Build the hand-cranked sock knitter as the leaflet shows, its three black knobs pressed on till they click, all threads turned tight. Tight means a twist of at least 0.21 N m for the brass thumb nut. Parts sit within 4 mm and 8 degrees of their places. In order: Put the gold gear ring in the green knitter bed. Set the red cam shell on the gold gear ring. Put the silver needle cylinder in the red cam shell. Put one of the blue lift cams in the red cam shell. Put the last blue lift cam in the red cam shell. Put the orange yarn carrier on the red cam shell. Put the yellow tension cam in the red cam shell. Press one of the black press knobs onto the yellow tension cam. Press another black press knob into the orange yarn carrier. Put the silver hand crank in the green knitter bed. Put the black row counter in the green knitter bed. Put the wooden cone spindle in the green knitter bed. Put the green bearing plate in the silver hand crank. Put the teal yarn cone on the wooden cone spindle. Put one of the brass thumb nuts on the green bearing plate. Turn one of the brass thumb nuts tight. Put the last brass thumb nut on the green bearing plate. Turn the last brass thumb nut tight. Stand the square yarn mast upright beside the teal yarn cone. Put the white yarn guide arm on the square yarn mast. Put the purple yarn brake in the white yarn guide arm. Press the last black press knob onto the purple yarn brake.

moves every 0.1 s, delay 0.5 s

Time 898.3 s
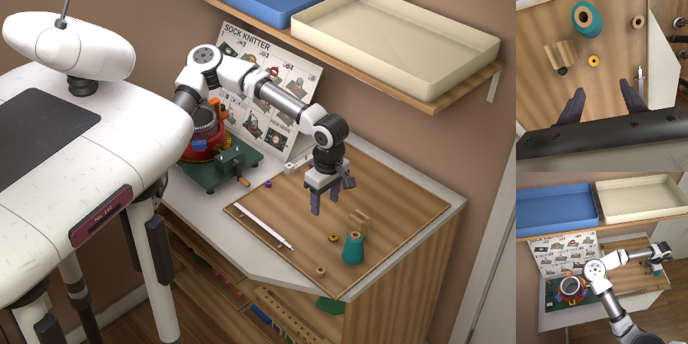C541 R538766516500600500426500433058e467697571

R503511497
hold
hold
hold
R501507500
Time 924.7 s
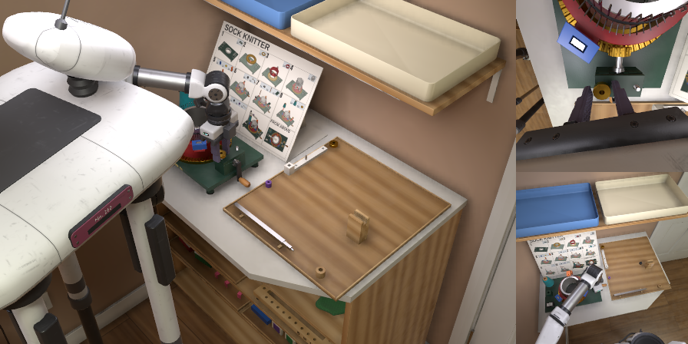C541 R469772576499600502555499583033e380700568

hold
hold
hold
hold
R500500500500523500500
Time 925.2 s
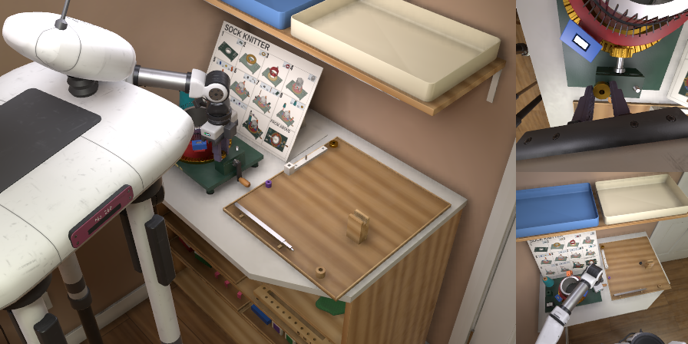C541 R469772576499600502553499585026e380700568

R500500500500546501500
R500500500500557501500
R500500500499558501500
R500500501499558501500e499516504
R500500501499557502500
R500500501500557502500
R500500501500558502500
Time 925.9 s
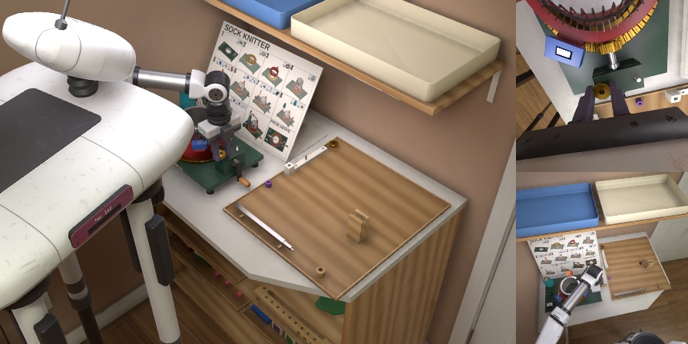C541 R469772576500600502583499555025e380702569

R501500501500558502500
R501500501500558502500
R501500501500558501500e502512503
R501499501500557501500
R501499500500557501500
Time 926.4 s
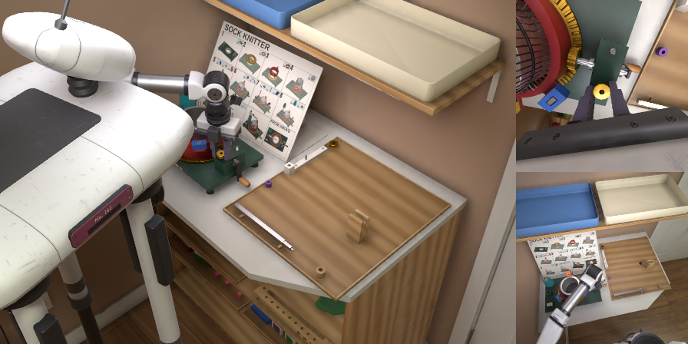C541 R469772576500600502590501456025e378710570

R501499500500558501500
R501499500500558501500
R501499500500558502500
R501499500500558502500
R501499500499558502500e502510503
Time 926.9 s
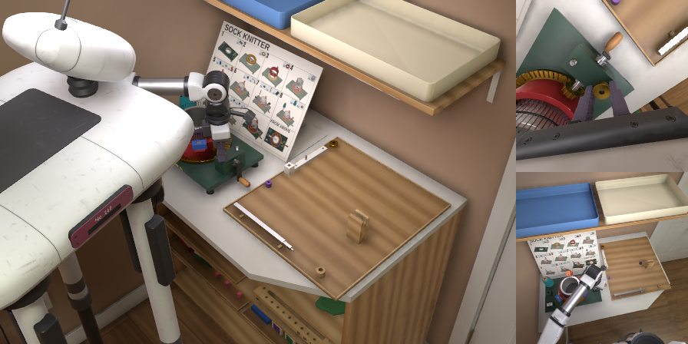C541 R468772576500600502507502400025e378716571

R501499500499558501500
R501499499499558502500
R501499499499558502500
R500499499499558502500
R500499499499557502500
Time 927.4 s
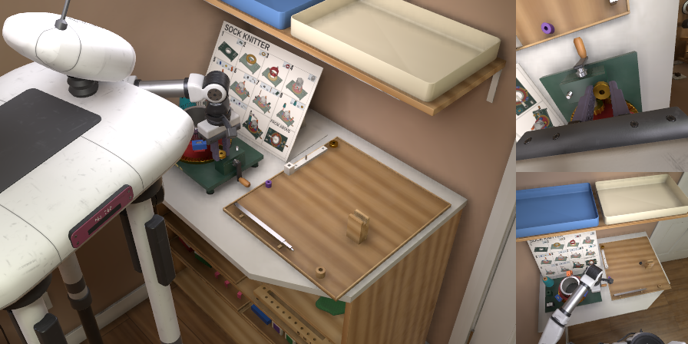C541 R469772577500600502417501445025e379720572

R500499499500557502500e500491500
R500499499500558502500e501488500
R500499500500554502510
R500499500500535502508
hold
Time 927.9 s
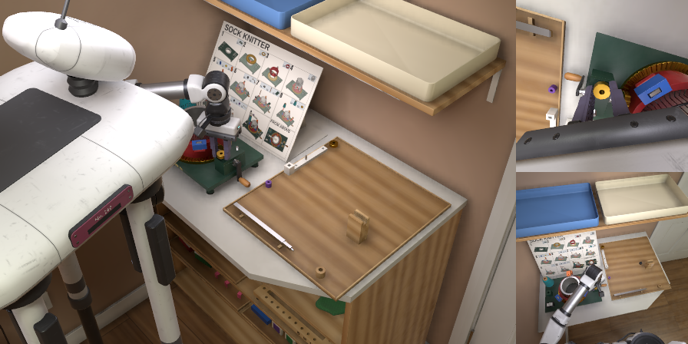C541 R469772577500600502410499544025e379725573

hold
hold
hold
hold
hold
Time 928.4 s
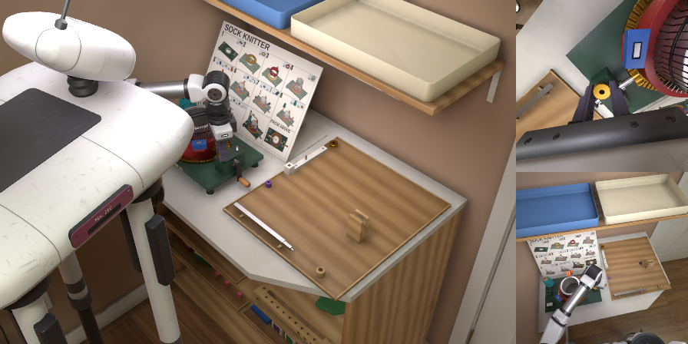C541 R469772576500600501472499596025e379724573

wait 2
R500500500500477499500
R500500500500454499500
R500500500501443499500
R500500500501443499500
R499500500500443499500
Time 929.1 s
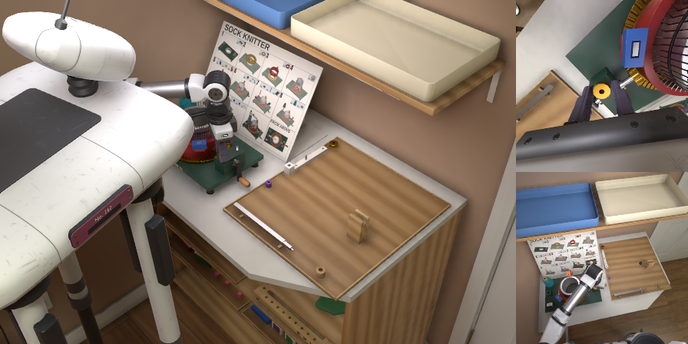C541 R469772577499600502472498596033e380723573

R500500500500442499500
R500500500500442499500
R500500499501442499500
R500500500501442499500
R500500500500443499500
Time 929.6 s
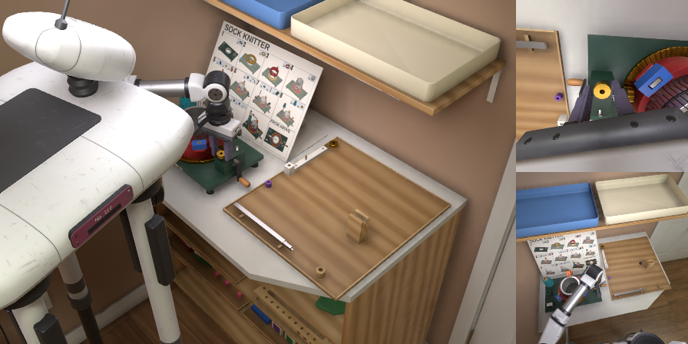C541 R469772577500600502410499543033e379720572

R500500500500443499500
R500500500500442499500e500491498
R500500500501442499500
R500500500501442499500
R500500500501443499500
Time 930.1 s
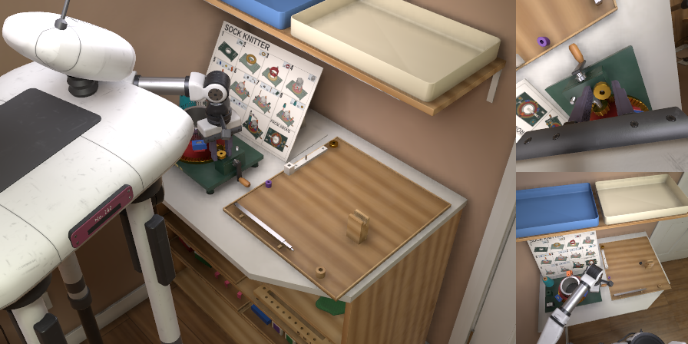C541 R469772576499600502418501443033e379714571

R500500500500443499500
R500500500500442499500e500488497
R500499500501442499500
R500500500501443499500
R500500500500443499500
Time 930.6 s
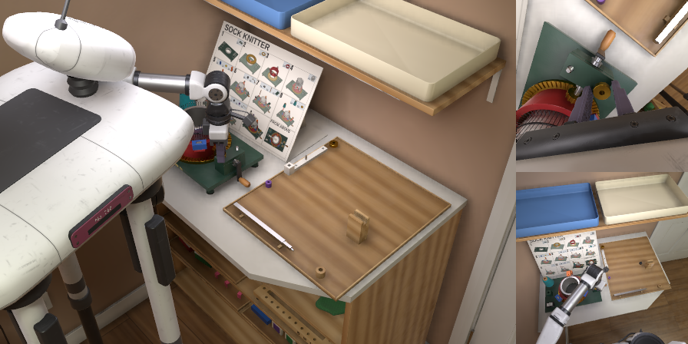C541 R469772576499600502508502400033e379708570

R500500500500442499500e501490497
R500500500501442499500e499505501
R500500500501442500500
R500500500500443499500e501497499
R500499500501443499500e500506502
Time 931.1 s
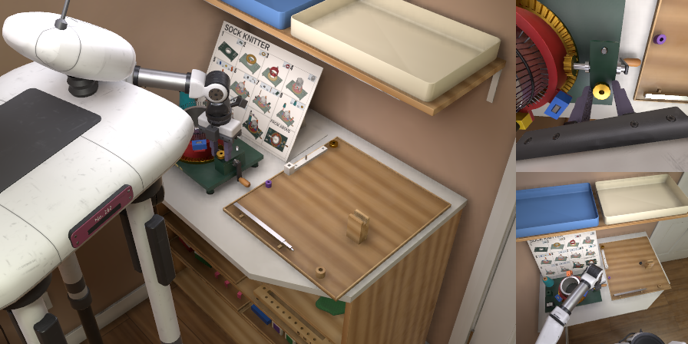C541 R469772576499600502590501456033e380701568

R500500500501446499500
R500501500500465500500
hold
R500500500500498500500
R500500500500500500467
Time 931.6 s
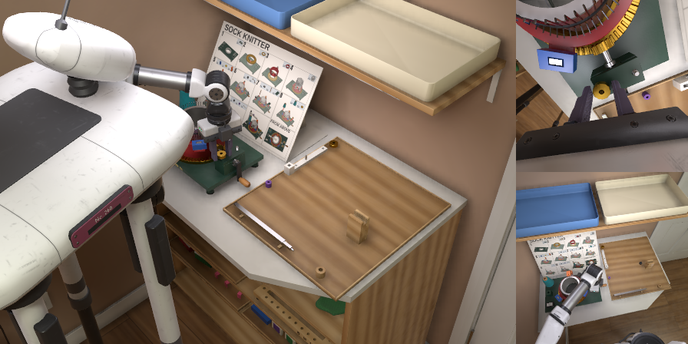C541 R469772576500600502583499556033e380698568

hold
hold
hold
hold
hold
hold
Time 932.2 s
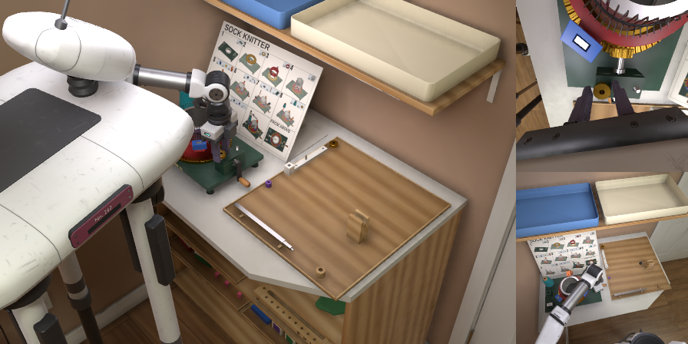C541 R469772576499600502553499585033e380699568

hold
R500500500500523500500
R500500500500547500500
R500500500499557501500e498518505
R500499500499557501500
R500499501499558501500
R500499501499558501500
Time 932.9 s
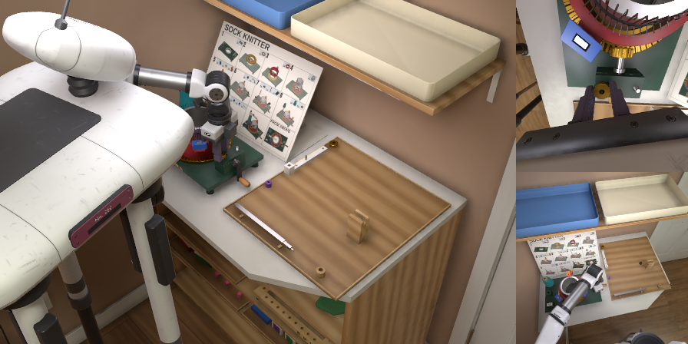C541 R469772576499600502556499583025e380699568

R500499501500557502500
R500499501500557502500
R501499501500558502500
R501499501500558501500
R501499501500558501500
